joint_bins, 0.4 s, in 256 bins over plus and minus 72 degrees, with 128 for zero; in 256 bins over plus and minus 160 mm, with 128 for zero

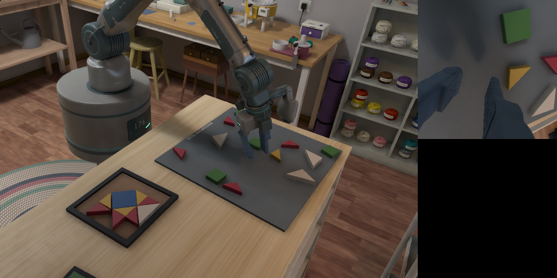R joints 13 41 89 20 45 14, 669 -89 67, 17 21 -96, 64 72 27, 33. Torso joints 151. Base. Camera 874 -935 676, -34 75 -57, 89 45 6

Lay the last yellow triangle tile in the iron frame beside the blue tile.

116 129 129 117 113 186 95 128 128 128 128
